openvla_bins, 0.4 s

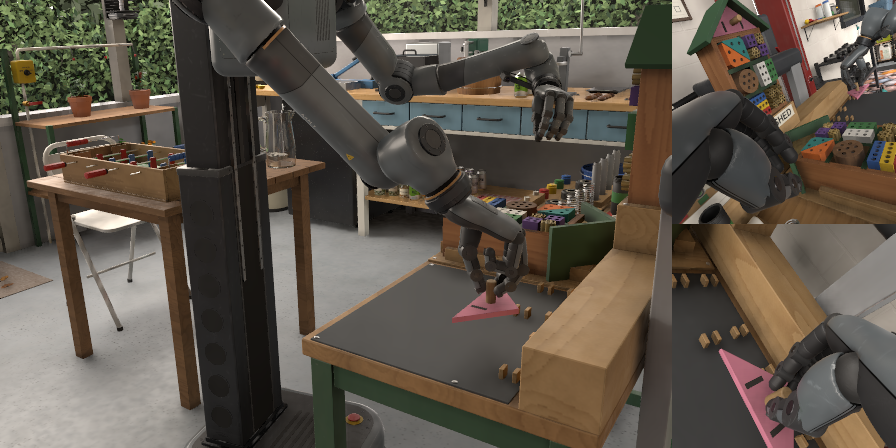R 217 82 884, 4 95 30, 99 -1 -12, 7, tips 17 33 124, 24 56 125, 6 57 125, -13 40 62. L 446 -197 1368, -24 95 -19, -18 14 97, 10, tips 17 -34 123, 25 -60 124, 6 -60 125, -14 -60 121. Base. Camera 441, -3 -96 -29

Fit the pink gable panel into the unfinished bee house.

160 83 155 128 128 128 0 128 128 128 128 128 128 128 128 128 128 129 127 128 128 128 128 128 128 25 128 128 128 128 128 128 128 128 128 128 128 128 128 128 128
